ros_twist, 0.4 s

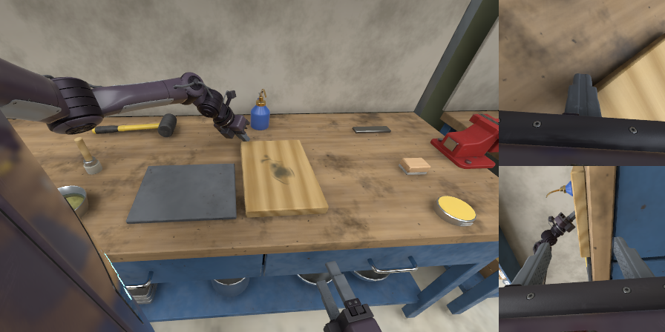R 421 -109 15, 60 80 0, 0 0 -100, 76. L 680 350 29, 57 -18 -80, 11 -95 29, 0. Camera 143 -124 502, 58 49 -64, 66 -75 2

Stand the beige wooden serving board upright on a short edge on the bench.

right_twist: {linear: {x: 0.000, y: 0.000, z: 0.000}, angular: {x: 0.00, y: 0.00, z: 0.00}}
right_gripper: {position: 0.076}
left_twist: {linear: {x: -0.091, y: -0.075, z: -0.001}, angular: {x: 0.00, y: 0.00, z: 0.01}}
left_gripper: {position: 0.000}
